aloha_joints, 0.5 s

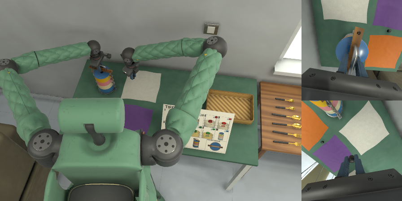R joints 97 30 -116 108 -91 67 25, 705 -38 272, 0 0 -100, 79 -61 0, 17. L joints 88 41 -107 97 85 -72 -50, 804 192 232, 0 0 -100, -96 30 0, 21. Torso joints 885. Base. Camera -306 -233 1672, 51 5 -86, 2 -100 -5
[1.528, 0.713, -1.862, 1.693, 1.487, -1.250, -0.871, 0.19, 1.700, 0.517, -2.017, 1.893, -1.596, 1.170, 0.444, 0.15, 0.885, 0.000, 0.000, 0.000]

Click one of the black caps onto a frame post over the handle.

[1.515, 0.709, -1.863, 1.685, 1.479, -1.242, -0.873, 0.00, 1.700, 0.517, -2.017, 1.893, -1.596, 1.170, 0.444, 0.00, 0.885, 0.000, 0.000, 0.000]
